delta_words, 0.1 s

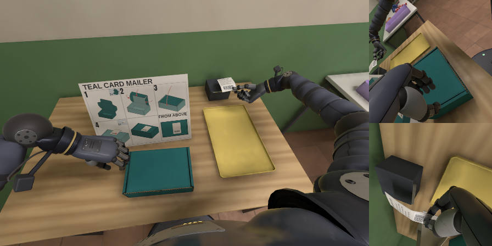R 248 497 569, -97 0 24, 0 100 -1, 0, tips 15 42 123, 17 52 125, 6 44 64, -10 41 57, -21 40 52. L -218 456 164, 0 100 -1, -100 0 -8, 26, tips 15 -26 124, 21 -67 126, 4 -67 125, -13 -68 121, -27 -70 109. Base. Head -15 54. Camera 1413, 0 81 59, 100 0 0

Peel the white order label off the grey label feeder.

R right 1 up 3 near 3 tipaway 0t500509497i501491497m500501499r499501499l500500500 L right 1 up 2 near 3 tipaway 0 open 1t500500500i500500500m500499499r500499500l500499500 B455500490
